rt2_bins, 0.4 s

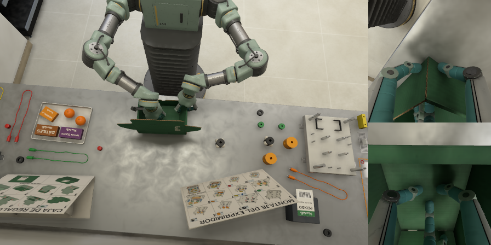R 537 -54 18, 0 0 -100, -89 46 0, 31, tips 0 -23 147, 20 12 147, -20 12 147. L 473 95 27, 9 -12 -99, 30 95 -8, 37, tips 0 26 145, 21 -13 145, -25 -15 145. Base. Camera 912 102 1149, -30 0 -95, -7 100 2

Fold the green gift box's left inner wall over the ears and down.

0 128 128 128 128 128 128 196 128 129 128 127 128 128 128 128 128 126 135 127 149 119 73 228 128 128 129 130 129 129 127 126 129 128 128 128
